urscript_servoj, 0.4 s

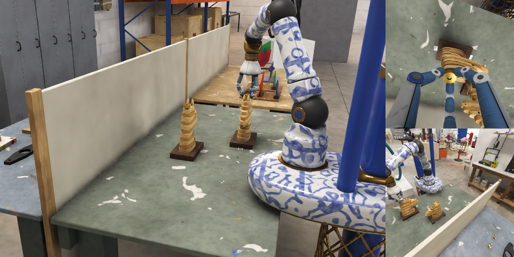R joints 38 26 -28 92 13 66 -144, 305 -405 220, 0 1 -100, 27 96 1, 24, tips 0 -19 147, 16 8 147, -20 12 147. Torso joints 576. Base. Camera 113 1154 627, 26 -90 -35, -96 -28 3
servoj([0.6670, 0.4522, -0.4837, 1.6078, 0.2288, 1.1478, -2.5077])
rq_move(212)
set_thumb([0.000, -0.019, 0.147])
set_index([0.016, 0.008, 0.147])
set_middle([-0.020, 0.012, 0.147])
set_torso([0.576])
set_base([0.000, 0.000, 0.0000])

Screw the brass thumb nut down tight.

servoj([0.5296, 0.4965, -0.6805, 1.6058, 0.3329, 1.1685, -1.6928])
rq_move(244)
set_thumb([0.000, -0.011, 0.143])
set_index([0.003, 0.002, 0.140])
set_middle([-0.005, 0.003, 0.140])
